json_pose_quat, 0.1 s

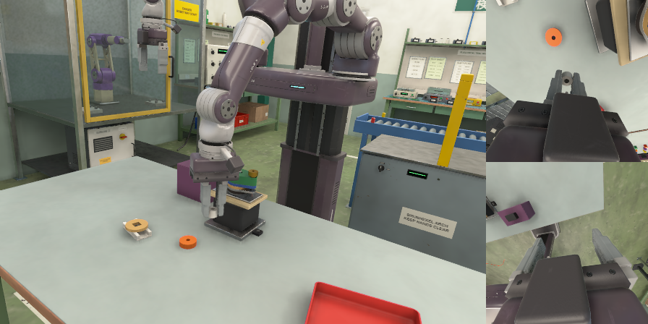R 325 -383 369, 0 -1 -100, 0 -100 1, 94. L 537 117 114, 0 0 -100, -85 53 0, 21. Base. Camera 1004 556 438, -75 -59 -31, -63 77 7
{"right": {"position": [0.325, -0.383, 0.369], "rotation": [0.004, 1.000, 0.000, 0.000], "gripper": 0.094}, "left": {"position": [0.537, 0.117, 0.114], "rotation": [0.002, 0.485, -0.875, 0.000], "gripper": 0.021}, "base": [0.000, 0.000, 0.000]}

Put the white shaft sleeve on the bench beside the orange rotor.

{"right": {"position": [0.325, -0.384, 0.369]}, "left": {"position": [0.540, 0.118, 0.066], "rotation": [-0.003, 0.421, -0.907, 0.003], "gripper": 0.016}}
